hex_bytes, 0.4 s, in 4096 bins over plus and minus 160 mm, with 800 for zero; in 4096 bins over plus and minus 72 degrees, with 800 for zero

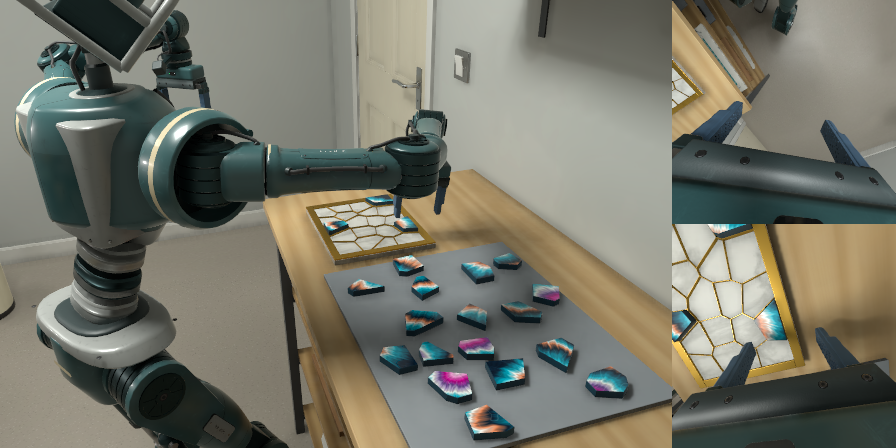R 162 550 1154, -7 99 15, 98 4 19, 84. L -375 362 1330, 0 100 0, -89 0 46, 110. Base. Camera 619, -2 45 89, 100 4 0

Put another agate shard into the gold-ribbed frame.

28A9527217DA7BB9543BE800800800800800800000800800800
